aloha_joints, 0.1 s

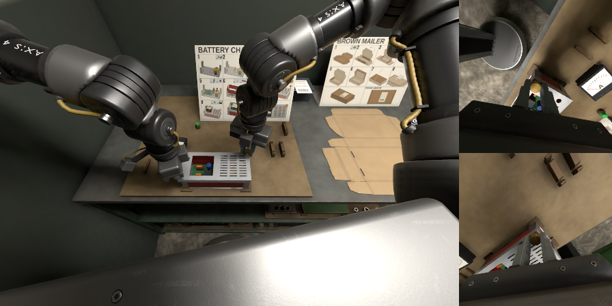R joints 119 17 -118 127 -59 11 -127, 412 -131 115, 0 0 -100, -59 -80 0, 20. L joints 112 12 -104 132 -69 10 127, 367 94 115, 0 0 -100, 99 13 0, 20. Torso joints 719. Base. Head -11 55. Camera 121 -14 544, 56 -11 -82, -19 -98 0
[1.953, 0.215, -1.819, 2.307, -1.197, 0.172, 2.211, 0.18, 2.073, 0.292, -2.051, 2.215, -1.032, 0.196, -2.215, 0.18, 0.719, 0.000, 0.000, 0.000, -0.192, 0.960]

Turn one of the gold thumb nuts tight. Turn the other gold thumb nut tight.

[1.951, 0.218, -1.813, 2.306, -1.205, 0.176, 1.649, 0.14, 2.067, 0.295, -2.043, 2.215, -1.044, 0.196, -1.658, 0.14, 0.719, 0.000, 0.000, 0.000, -0.191, 0.960]
